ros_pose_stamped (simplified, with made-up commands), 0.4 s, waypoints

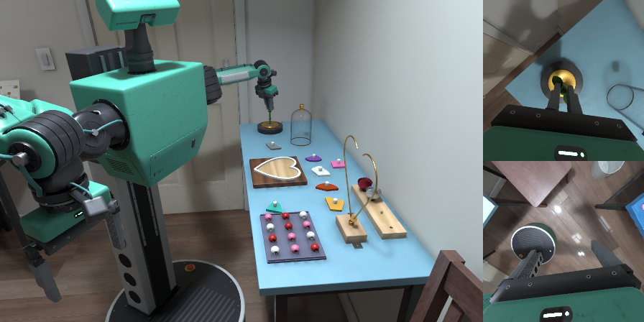R 343 -464 284, 0 0 -100, 0 -100 0, 110. L 58 806 123, 8 26 -96, 95 -30 0, 14. Base. Camera 760 -679 654, -46 77 -45, 87 49 -5
right_pose: {position: {x: 0.3432, y: -0.4641, z: 0.2845}, orientation: {x: -1.000, y: 0.000, z: 0.001, w: 0.001}}
right_gripper: {position: 0.1100}
left_pose: {position: {x: 0.0581, y: 0.8060, z: 0.1226}, orientation: {x: -0.800, y: -0.584, z: -0.110, w: 0.082}}
left_gripper: {position: 0.0139}
base: {forward: 0.0000, left: 0.0000, turn_left: 0.000}

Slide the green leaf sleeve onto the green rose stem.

right_pose: {position: {x: 0.3442, y: -0.4633, z: 0.2846}, orientation: {x: -1.000, y: 0.000, z: 0.001, w: 0.001}}
left_pose: {position: {x: 0.0580, y: 0.8056, z: 0.0880}, orientation: {x: -0.802, y: -0.581, z: -0.110, w: 0.082}}
left_gripper: {position: 0.0110}
base: {forward: -0.0001, left: -0.0002, turn_left: 0.000}
